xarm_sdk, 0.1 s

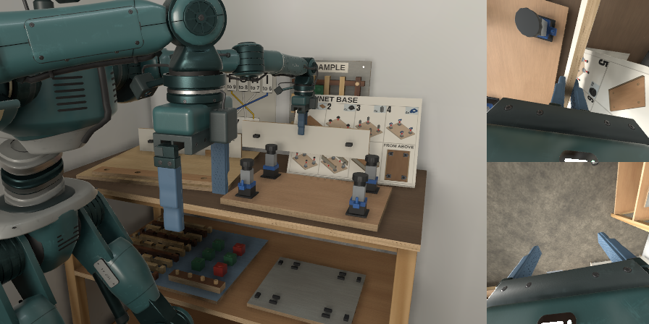R 501 -264 274, 0 0 -100, 0 100 0, 110. L 409 663 163, 0 -1 -100, 7 100 -1, 12. Base. Camera 723 -685 462, -35 89 -29, 93 36 0
right.set_servo_cartesian([501.3, -264.1, 273.5, -180.0, 0.1, 180.0])
right.set_gripper_position(850)
left.set_servo_cartesian([408.8, 662.7, 163.1, -179.7, -0.1, 176.0])
left.set_gripper_position(91)
base.move(0.0, 0.0, 0.0)

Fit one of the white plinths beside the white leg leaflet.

right.set_servo_cartesian([501.9, -264.5, 272.8, -180.0, 0.0, 180.0])
left.set_servo_cartesian([409.3, 662.4, 164.0, -179.7, -0.2, 176.0])
left.set_gripper_position(54)
base.move(51.2, -13.4, 0.2)
